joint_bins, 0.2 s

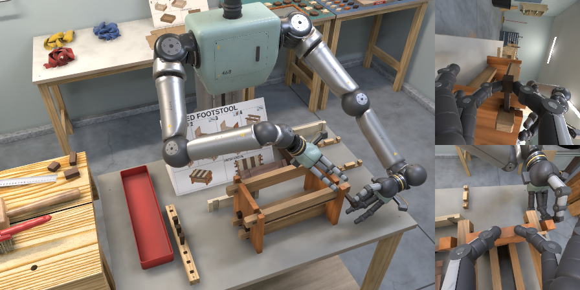R joints 54 16 -62 102 -61 -24 151, 491 171 1055, 16 71 -68, 99 -9 13, 19, tips 0 -19 145, 23 102 129, 0 18 146, -23 101 131. L joints 52 28 -93 21 69 91 -58, 620 211 997, 6 -99 -13, 4 -13 99, 10, tips 0 15 144, 23 -78 145, 0 -13 146, -23 -78 145. Torso joints 843. Base. Camera 1290 -478 1995, -72 24 -65, 34 94 -3

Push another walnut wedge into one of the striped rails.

128 128 128 128 128 128 128 49 128 128 128 128 128 128 128 128 128 128 128 128 128 129 125 129 141 125 134 0 128 128 128 128 128 128 128 128 128 128 128 128 128 128 128 128
